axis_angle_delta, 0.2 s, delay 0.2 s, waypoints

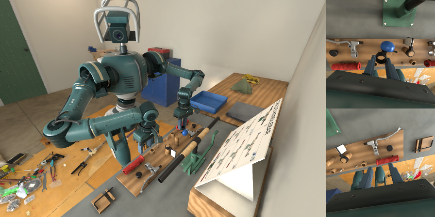R 383 -205 166, -18 0 -98, -1 -100 0, 44. L 396 83 127, 2 -7 -100, -21 -98 7, 28. Base. Camera 768 -539 656, -56 67 -49, 77 64 0

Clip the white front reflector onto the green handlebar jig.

right position: 0.4 4.2 -1.0; rotation: 0.76 -0.53 -0.38 0.8
left position: 1.9 5.5 1.0; rotation: -0.31 -0.66 -0.68 27.3; gripper: 0.0
base: 0.0 0.0 0.0
